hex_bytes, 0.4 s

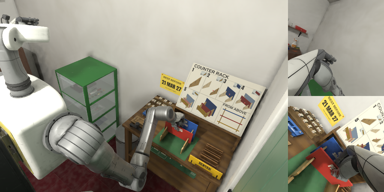R 255 833 786, 32 94 -10, 57 -10 82, 1, tips 17 41 134, 26 59 135, 6 59 135, -12 47 60. L -559 350 1044, 75 35 57, 52 23 -82, 104, tips 9 10 133, 25 -112 135, 6 -113 135, -11 -113 131. Base. Camera 947, 3 61 80, 100 -5 0

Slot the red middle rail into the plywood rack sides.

81D7FB84D800800800FF2800800800800800800800800800800800800800800800800800800000800800800800800800800800800800800800800800800
